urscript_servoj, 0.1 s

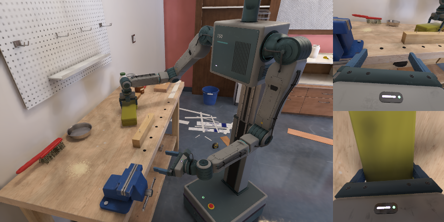R joints 12 41 77 30 -94 103, 496 -608 36, -7 -16 -98, -93 37 1, 100. L joints 4 -2 84 79 -58 93, 587 50 66, 52 -84 -16, -85 -53 0, 110. Torso joints 926. Camera 909 652 737, -44 -75 -50, -85 52 -3
servoj([0.2048, 0.7139, 1.3493, 0.5254, -1.6487, 1.7995]) # right
rq_move(24) # right
servoj([0.0654, -0.0299, 1.4592, 1.3816, -1.0076, 1.6166]) # left
rq_move(1) # left
set_torso([0.926])

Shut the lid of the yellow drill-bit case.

servoj([0.1980, 0.7018, 1.3351, 0.5153, -1.6219, 1.7970]) # right
rq_move(0) # right
servoj([0.0641, -0.0293, 1.4601, 1.3832, -1.0075, 1.6157]) # left
rq_move(0) # left
